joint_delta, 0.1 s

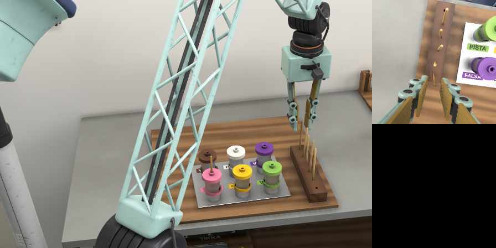R joints 21 30 107 0 44 -43, 697 -261 150, 0 0 -100, -38 93 0, 28. Torso joints 49. Base. Camera -603 -329 1047, 78 26 -57, 27 -96 -7

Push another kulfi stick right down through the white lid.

R500503504500492500472 B500500500
